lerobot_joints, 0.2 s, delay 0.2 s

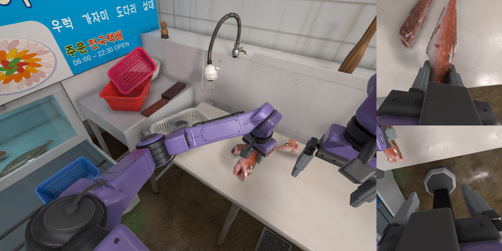R joints 140 26 66 100 101 103 -149, 429 -59 429, 0 0 -100, 0 -100 0, 94. L joints 64 24 124 87 14 122 170, 591 98 230, 21 -6 -98, -28 -96 0, 39. Torso joints 735. Camera 117 50 751, 59 45 -67, 61 -79 0
{"right_j1.pos": 139.6, "right_j2.pos": 25.6, "right_j3.pos": 66.2, "right_j4.pos": 99.8, "right_j5.pos": 101.0, "right_j6.pos": 103.2, "right_j7.pos": -149.5, "right_grip.pos": 100, "left_j1.pos": 63.7, "left_j2.pos": 24.0, "left_j3.pos": 124.1, "left_j4.pos": 86.6, "left_j5.pos": 13.7, "left_j6.pos": 122.5, "left_j7.pos": 170.3, "left_grip.pos": 41, "t1.pos": 734.6}

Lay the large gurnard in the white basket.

{"right_j1.pos": 139.6, "right_j2.pos": 25.6, "right_j3.pos": 66.2, "right_j4.pos": 99.8, "right_j5.pos": 101.0, "right_j6.pos": 103.1, "right_j7.pos": -149.5, "right_grip.pos": 100, "left_j1.pos": 65.8, "left_j2.pos": 38.1, "left_j3.pos": 127.5, "left_j4.pos": 91.4, "left_j5.pos": 23.1, "left_j6.pos": 124.3, "left_j7.pos": 154.0, "left_grip.pos": 35, "t1.pos": 734.6}
